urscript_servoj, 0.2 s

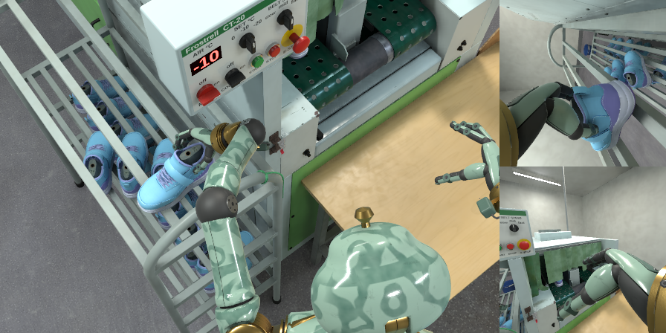R joints 155 64 69 116 97 46 -93, 409 -117 649, 33 75 -58, 94 -20 28, 81, tips 13 -10 103, 18 89 104, 3 90 105. L joints 121 23 25 65 91 81 -117, 462 375 391, -46 43 -78, -68 -73 0, 45, tips 12 -14 104, 17 -72 105, 3 -72 104. Torso joints 802. Camera -136 111 1623, 44 10 -89, 15 -99 -4
servoj([2.7006, 1.1184, 1.1967, 2.0291, 1.6901, 0.7951, -1.6185]) # right
rq_move(0) # right
set_thumb([0.013, -0.010, 0.103]) # right
set_index([0.018, 0.089, 0.104]) # right
set_middle([0.003, 0.090, 0.105]) # right
servoj([2.1106, 0.3992, 0.4420, 1.1418, 1.5875, 1.4145, -2.0475]) # left
rq_move(112) # left
set_thumb([0.012, -0.014, 0.104]) # left
set_index([0.017, -0.072, 0.105]) # left
set_middle([0.003, -0.072, 0.104]) # left
set_torso([0.802])

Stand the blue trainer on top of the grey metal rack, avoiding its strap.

servoj([2.7004, 1.1170, 1.1969, 2.0284, 1.6900, 0.7951, -1.6179]) # right
servoj([2.1086, 0.4014, 0.4410, 1.1472, 1.5866, 1.4121, -2.0414]) # left
rq_move(159) # left
set_thumb([0.013, -0.032, 0.100]) # left
set_index([0.017, -0.060, 0.104]) # left
set_middle([0.003, -0.065, 0.103]) # left
